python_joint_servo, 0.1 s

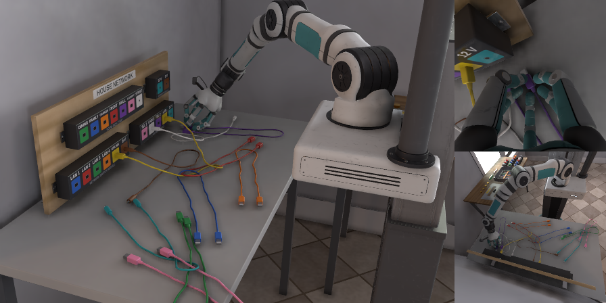R joints 47 74 56 48 43 84, 670 -461 23, 55 15 -82, -79 -22 -57, 27, tips 0 -21 147, 21 -7 147, 13 17 147, -13 17 147, -21 -7 147. Torso joints 731. Base. Camera -9 1155 707, 29 -86 -41, -94 -33 3
arm.servo_j([0.815, 1.288, 0.977, 0.837, 0.753, 1.459])
arm.gripper.move(0.027)
arm.move_thumb(0.000, -0.021, 0.147)
arm.move_index(0.021, -0.007, 0.147)
arm.move_middle(0.013, 0.017, 0.147)
arm.move_ring(-0.013, 0.017, 0.147)
arm.move_little(-0.021, -0.007, 0.147)
torso.move(0.731)
base.move(0.000, 0.000, 0.000)

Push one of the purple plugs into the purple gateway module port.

arm.servo_j([0.820, 1.289, 0.982, 0.841, 0.753, 1.449])
arm.gripper.move(0.018)
arm.move_thumb(0.000, -0.016, 0.147)
arm.move_index(0.016, -0.005, 0.147)
arm.move_middle(0.010, 0.013, 0.147)
arm.move_ring(-0.009, 0.013, 0.147)
arm.move_little(-0.016, -0.005, 0.147)
